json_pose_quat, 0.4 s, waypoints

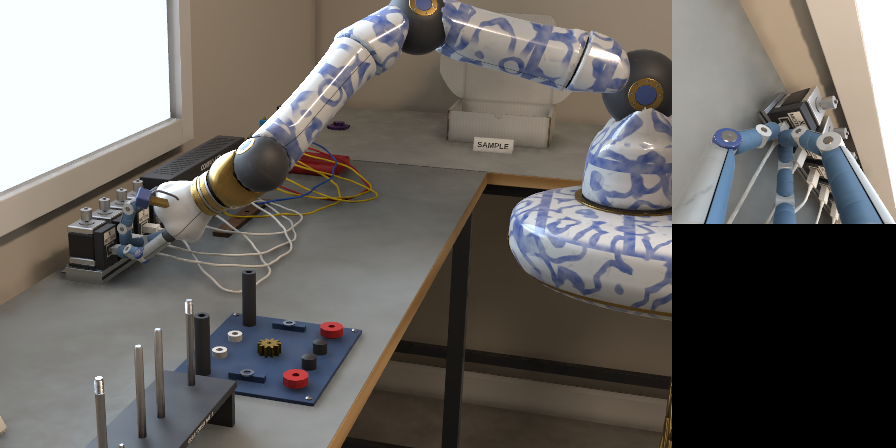R 755 267 60, 84 -3 -54, 26 -85 45, 4, tips 0 -14 145, 1 1 139, -13 9 146. Base. Camera 111 1491 527, 25 -92 -31, -96 -27 2
{"arm": {"position": [0.755, 0.267, 0.060], "rotation": [0.144, 0.848, 0.230, 0.456], "gripper": 0.004, "thumb": [0.000, -0.014, 0.145], "index": [0.001, 0.001, 0.139], "middle": [-0.013, 0.009, 0.146]}, "base": [0.000, 0.000, 0.000]}

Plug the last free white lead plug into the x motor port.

{"arm": {"position": [0.756, 0.266, 0.059], "rotation": [0.141, 0.828, 0.216, 0.498], "gripper": 0.000, "thumb": [0.000, -0.002, 0.139], "index": [-0.002, -0.001, 0.138], "middle": [0.002, -0.004, 0.136]}, "base": [0.000, 0.001, 0.000]}
